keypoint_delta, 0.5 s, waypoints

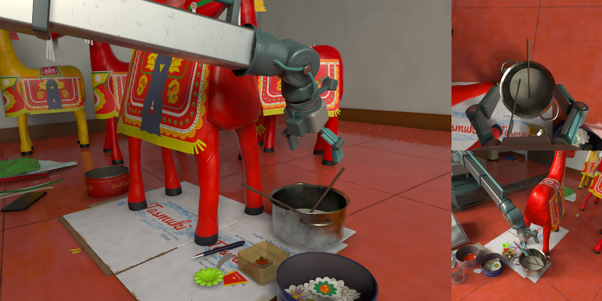R 191 173 683, 31 84 44, 69 12 -72, 96. Base. Camera 374, -1 23 97, 100 4 0

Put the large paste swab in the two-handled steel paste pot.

done
